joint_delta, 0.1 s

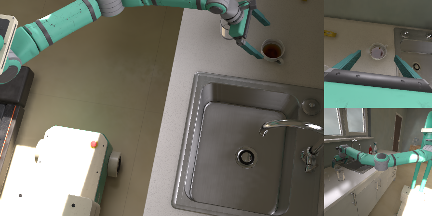R joints 38 82 75 57 105 58 0, 383 -856 1025, -4 -64 -77, -100 6 0, 128. Camera -446 -751 2585, 31 13 -94, 19 -98 -7

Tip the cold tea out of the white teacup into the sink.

R500500500501500500499500
